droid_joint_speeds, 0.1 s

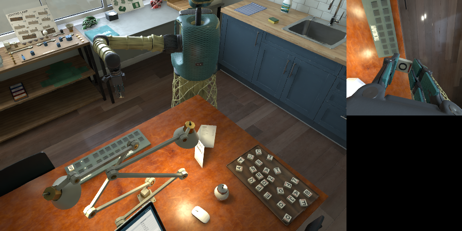R joints 138 75 58 102 -76 -103 -73, 633 -552 351, 0 0 -100, -99 -15 0, 35. Torso joints 571. Base. Camera 1816 -242 1301, -71 1 -71, 4 100 -3

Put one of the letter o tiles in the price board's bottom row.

[0.01, 0.01, 0.00, 0.01, 0.00, -0.01, 0.00, 0.81, 0.000, 0.000, 0.000, -0.18]
